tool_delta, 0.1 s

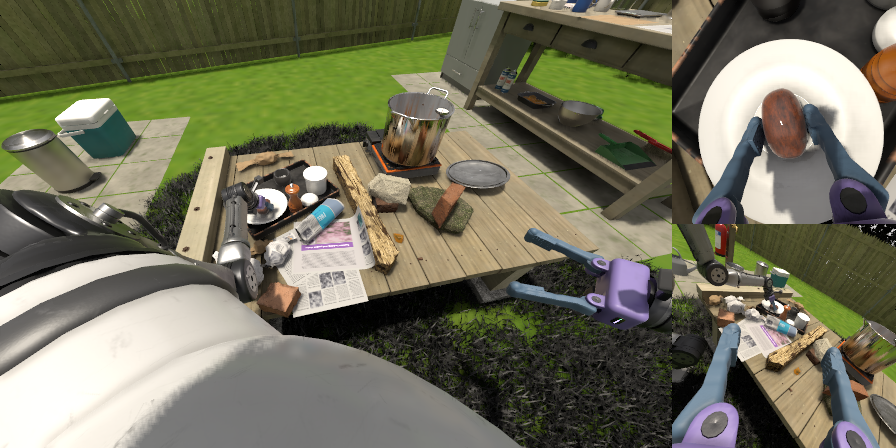R 313 323 188, -77 22 60, 59 -14 80, 100. L -296 652 635, 6 82 57, 99 0 -10, 47. Camera 693, 0 77 64, 100 0 0

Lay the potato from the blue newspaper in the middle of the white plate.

L500500500500500500515
